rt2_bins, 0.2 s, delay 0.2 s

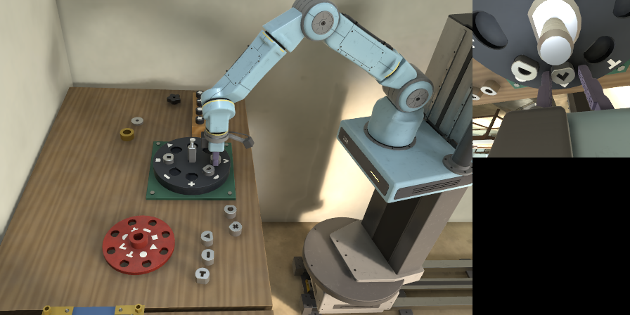R 640 -17 55, 0 0 -100, -25 -97 0, 39. Camera 926 880 880, -28 -71 -65, -95 30 7

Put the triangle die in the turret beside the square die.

0 129 135 139 128 128 139 117
